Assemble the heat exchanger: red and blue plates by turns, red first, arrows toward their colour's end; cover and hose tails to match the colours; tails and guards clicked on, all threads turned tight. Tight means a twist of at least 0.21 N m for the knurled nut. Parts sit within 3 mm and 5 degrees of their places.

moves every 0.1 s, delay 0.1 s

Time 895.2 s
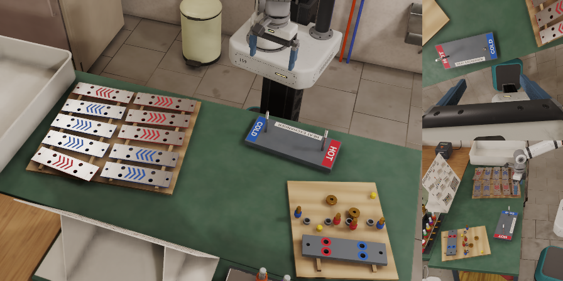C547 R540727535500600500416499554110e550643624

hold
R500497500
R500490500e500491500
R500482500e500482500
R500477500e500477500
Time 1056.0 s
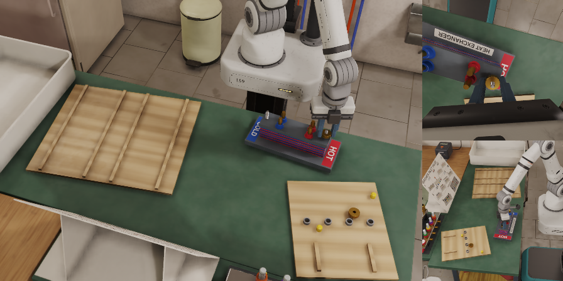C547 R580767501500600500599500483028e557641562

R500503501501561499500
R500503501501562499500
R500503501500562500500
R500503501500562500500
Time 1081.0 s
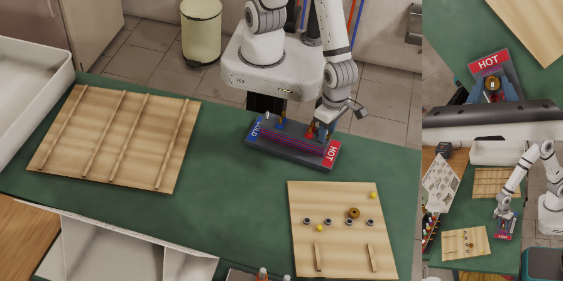C547 R580768501500600500448500414035e557641561

R500500500500440500500
R500500500500440500500
R500500500500440500500
R499499501499440500500
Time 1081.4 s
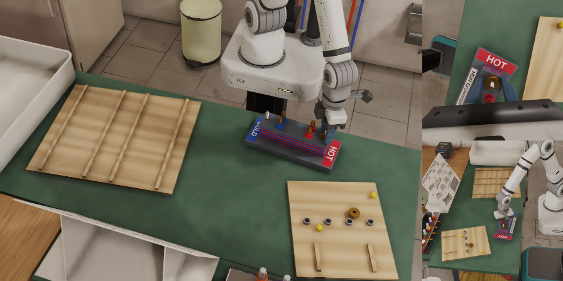C547 R580768501500600500531500405035e557642561

R500499500499440500500
R500500500499440500500
R500500500500442501500
R500500500500450501500
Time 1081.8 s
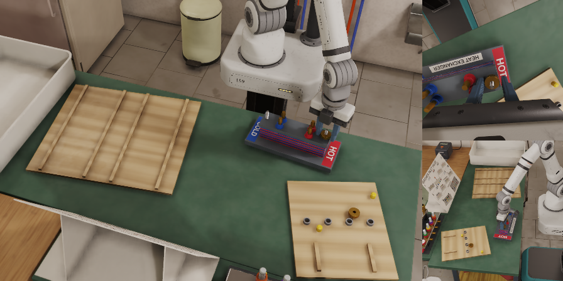C547 R580768501500600500595500468035e557641561

R500500500500461500478
R500500500500477499500
hold
hold
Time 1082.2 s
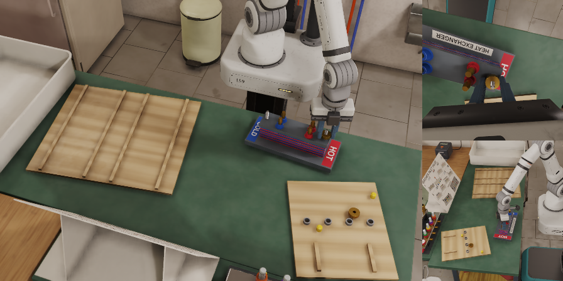C547 R580768501500600500600500496026e557642561

R500500500500502500500
R500500500500514500500
R500500500500530500500
R500500500500545500500
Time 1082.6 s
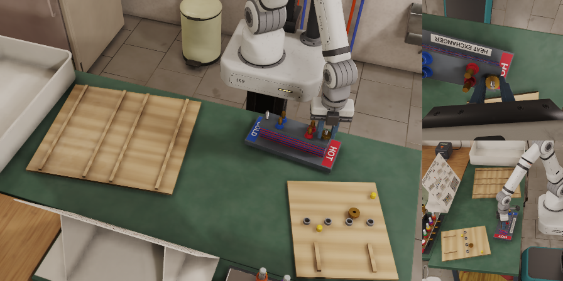C547 R580768501500600500595500468026e557642561

R501500500500555500500
R501500500500560500500
R501500500500561500500
R501500500500561500500
